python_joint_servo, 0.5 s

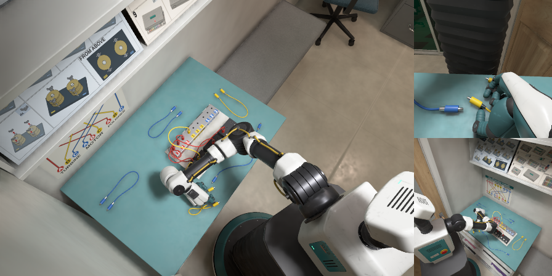R joints -14 52 95 90 -106 -75, 158 -396 -2, -53 -3 -85, -4 100 0, 14, tips 17 26 106, 18 67 108, 7 44 74, -9 39 64, -21 39 57. Torso joints 446. Base. Camera 390 -174 1272, -26 -31 -91, -84 55 5
arm.servo_j([-0.250, 0.903, 1.666, 1.573, -1.844, -1.315])
arm.gripper.move(0.014)
arm.move_thumb(0.017, 0.026, 0.106)
arm.move_index(0.018, 0.067, 0.108)
arm.move_middle(0.007, 0.044, 0.074)
arm.move_ring(-0.009, 0.039, 0.064)
arm.move_little(-0.021, 0.039, 0.057)
torso.move(0.446)
base.move(0.000, 0.000, 0.000)

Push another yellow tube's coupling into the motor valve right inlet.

arm.servo_j([-0.299, 1.008, 1.744, 1.683, -1.788, -1.267])
arm.move_thumb(0.017, 0.027, 0.106)
arm.move_index(0.017, 0.067, 0.108)
arm.move_ring(-0.010, 0.041, 0.066)
arm.move_little(-0.021, 0.039, 0.059)
